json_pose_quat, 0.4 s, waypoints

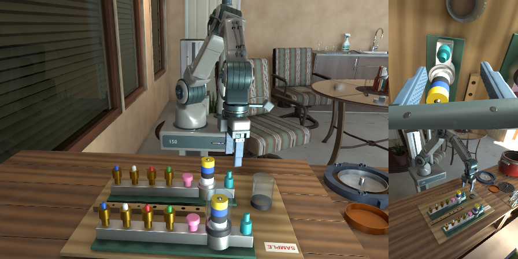R 594 168 963, 0 0 -100, 97 24 0, 73. Base. Camera 1330 114 1308, -94 -7 -34, -8 100 0
{"arm": {"position": [0.594, 0.168, 0.963], "rotation": [0.002, 0.616, 0.788, 0.001], "gripper": 0.073}, "base": [0.000, 0.000, 0.000]}

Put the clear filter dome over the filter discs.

{"arm": {"position": [0.598, 0.233, 0.942], "rotation": [0.002, 0.258, 0.966, 0.000]}}
